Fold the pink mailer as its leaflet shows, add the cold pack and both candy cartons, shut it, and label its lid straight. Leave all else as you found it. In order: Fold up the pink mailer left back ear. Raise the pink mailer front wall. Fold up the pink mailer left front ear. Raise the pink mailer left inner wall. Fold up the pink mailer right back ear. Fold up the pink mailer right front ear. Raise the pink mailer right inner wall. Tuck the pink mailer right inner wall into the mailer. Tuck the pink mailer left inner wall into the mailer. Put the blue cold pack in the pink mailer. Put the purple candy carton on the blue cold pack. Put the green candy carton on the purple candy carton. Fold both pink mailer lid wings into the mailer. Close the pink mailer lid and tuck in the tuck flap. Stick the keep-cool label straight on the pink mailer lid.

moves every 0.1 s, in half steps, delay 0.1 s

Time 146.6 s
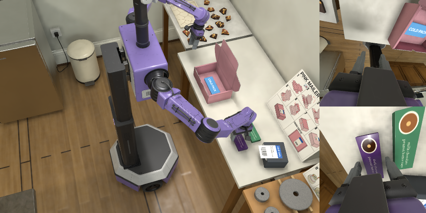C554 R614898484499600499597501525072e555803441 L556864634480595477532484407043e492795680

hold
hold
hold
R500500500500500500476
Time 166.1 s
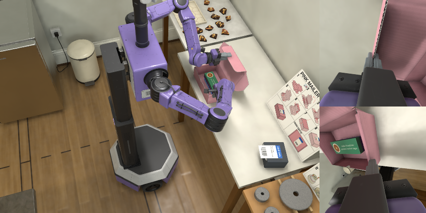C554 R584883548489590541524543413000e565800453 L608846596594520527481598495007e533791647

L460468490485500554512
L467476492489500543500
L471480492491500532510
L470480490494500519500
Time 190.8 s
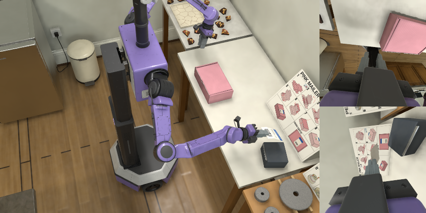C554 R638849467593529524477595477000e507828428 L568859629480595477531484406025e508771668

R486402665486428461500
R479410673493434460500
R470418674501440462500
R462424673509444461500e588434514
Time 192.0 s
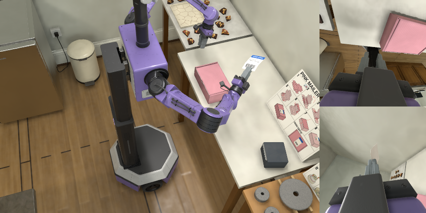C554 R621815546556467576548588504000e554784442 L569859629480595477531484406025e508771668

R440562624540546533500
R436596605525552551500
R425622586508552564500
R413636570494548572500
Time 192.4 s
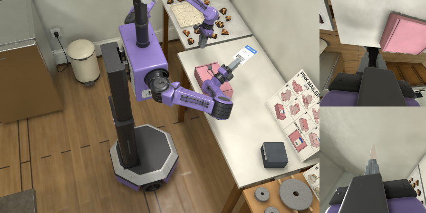C554 R611824566577465552533593513000e571795465 L569859629480595477532484406025e508771668

R400636557483540575500e516582618
R389628548475530574500e505570606
R385612540473522570500e498556591
R388594534472514563500
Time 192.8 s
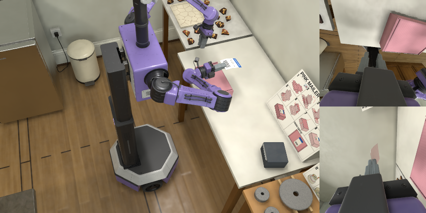C554 R595846576594504534495600501000e575809485 L568859629480595477531484406025e508771668

R405572526477510552500
R429552518483506538500
R456530511489504526500
hold
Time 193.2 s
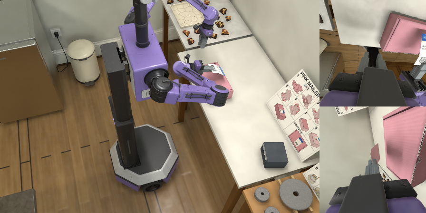C554 R580858580590534527467594490000e574814497 L568859629480595477531484406025e508771668

hold
hold
R500500500
hold
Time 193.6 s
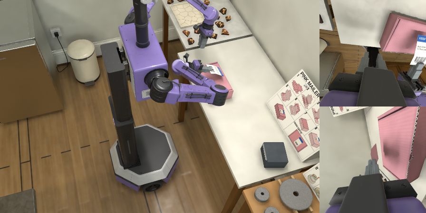C554 R579859580589538525463592489000e574815499 L568859629480595477531484406025e508771668

hold
hold
R500524500 L524508469506500495500
R502546499 L551518437513500490500e557496455
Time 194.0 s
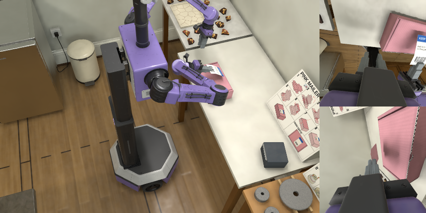C554 R579859580589538525463592489000e574815499 L568859629480595477532484406025e508771668

R500564497500502500500 L573526408519502486500e580496430
R502566496502502499500 L581528397521502482500e586498418
R500558497 L583526393521502482500e583498408
R499548498502500496500 L581526397520502480500e579502401
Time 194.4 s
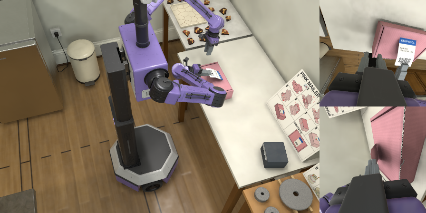C554 R579869580589538525464593489000e572820499 L579863616487598487530491405025e518770659

R497540500 L576528401518502481500e572508396
R497536500501500494500 L571532405517502482500e563516398
R500528500 L559538411515500486500e553524408
R500518500 L546544418510500490500
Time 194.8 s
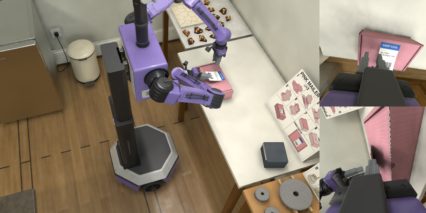C554 R579875580590536525466593490000e571824500 L591868600496600497528499404025e531771643

R500508500 L530550430505500494500
L520552440
L512550456
L507544472
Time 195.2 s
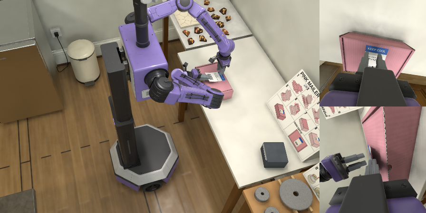C554 R579877580590535525466594490000e570825501 L597875588499600501528501404025e538777630

L503538488
L501532494
L500520500
hold
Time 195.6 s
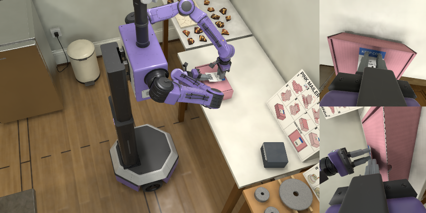C554 R579877580590535525466594490000e570825501 L597882586499600501528501404025e540782626

hold
hold
R500500500500500500511
hold
hold
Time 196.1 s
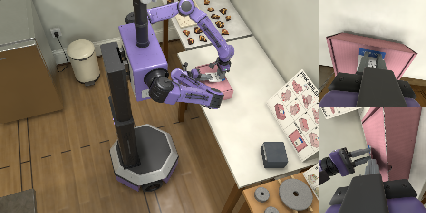C554 R579877580590535525466594490005e570825501 L597882586500600500528500404025e540782626

R500500500
R490496497
R471490492e500498507
R463482480
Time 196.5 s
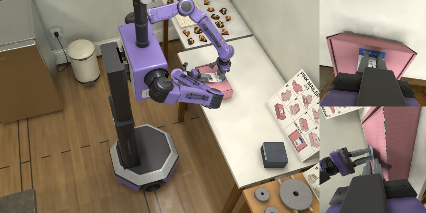C554 R578877580590535525466594490011e570825501 L597882586500600500528500404025e540782626

R468480464
R497480442 L497502500
R527482420 L496498498
R554484402 L488492497
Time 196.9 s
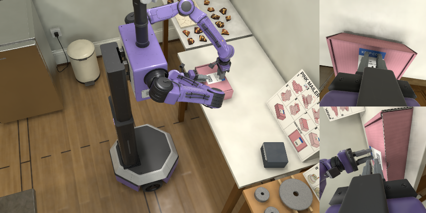C554 R574874574590535525466594490011e571823500 L597882586500600500528500404025e540782626

R565482394498500501500e503462363 L474486492
R573484393499500506505 L459484488
R575486397497500510500 L446490485e490470513
R580490400496500515511 L449502485
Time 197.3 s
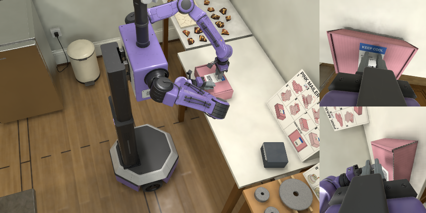C554 R584871557590537525465593490016e572817480 L593880584500600501528501404025e539779627

R585492404494500522500 L464514492
R589492409494500525507 L482518496
R590494410493500528500 L494516499
R584494415493500528505 L496508498
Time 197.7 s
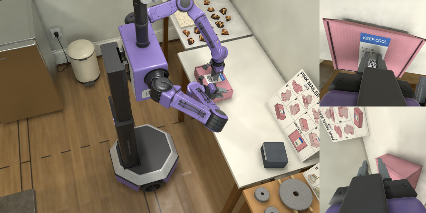C554 R598870541585547524454588487031e566808457 L587882583500600501528501404025e538777628

R575494424494500525500
R559494441494500519500e456480448 L493494498
R542496459497500512500 L486484495
R525498476499500508500 L471480492
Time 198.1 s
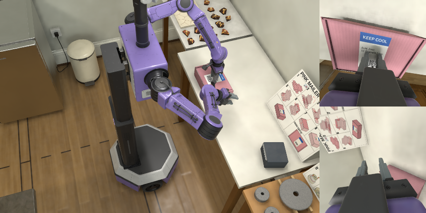C554 R610869530578559522443581484036e557801443 L587882583500600501528501404025e538777628

L452484486
L445500486e491476502
L459512488
L478518494
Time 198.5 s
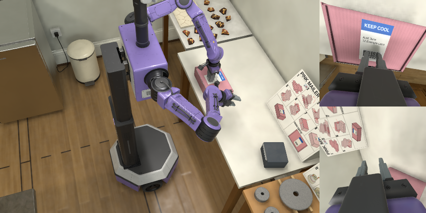C554 R612869527576561521441579483036e555800441 L580880581500600501528501404025e537772628

R500500500 L493518498
L497514500
hold
hold
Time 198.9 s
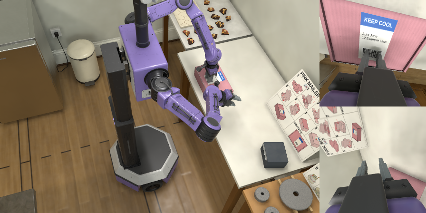C554 R612869527576561521441579483036e555801441 L578883580500600501528501404025e537773628

hold
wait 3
L498480501
L498456504
L495436516
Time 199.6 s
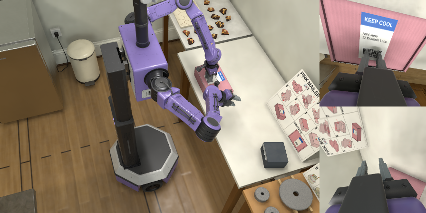C554 R612869527576561521441579483036e555801441 L578882580500600501528501404025e537772628

L488432534500500500505e468456541
L477440560e458456561
L469446583500500500506e449460575
L463452600e441460581
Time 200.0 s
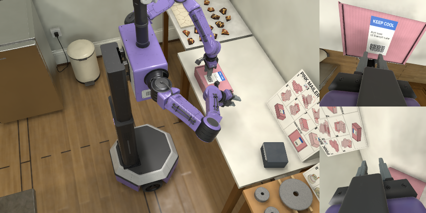C554 R612869527576561522441579483036e555801441 L576871586500600501528500404035e532765633

L461456609501500502504e433464585
L460456610e428470584
L460456610501500502504e421476581
L461456609e414480579
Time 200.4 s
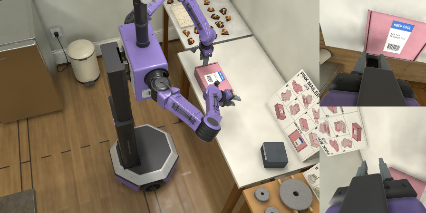C554 R612869527576561521441579483036e555801441 L570864603500600501528500404043e522759646

L461458609501500502503e412486573
L464462599e418492564
L469468586501500502500
L477476562
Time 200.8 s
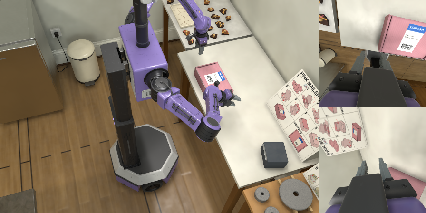C554 R612869527576561521441579483036e555801441 L564857620500600500528500404046e508756659

L485484544
L491490524
hold
hold
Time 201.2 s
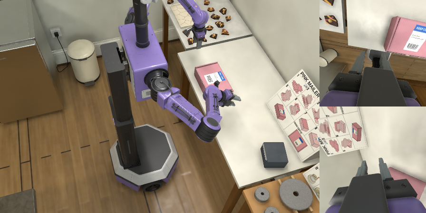C554 R612869527576561521441579483036e555801441 L561854627500600501528501404046e500756664

hold
hold
hold
hold
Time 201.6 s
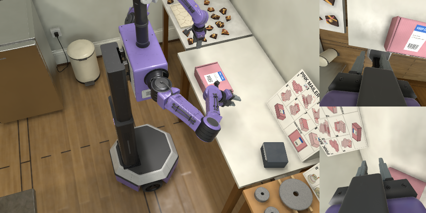C554 R612869527576561521441579483036e555801441 L561854627500600501528501404046e500756664

hold
hold
hold
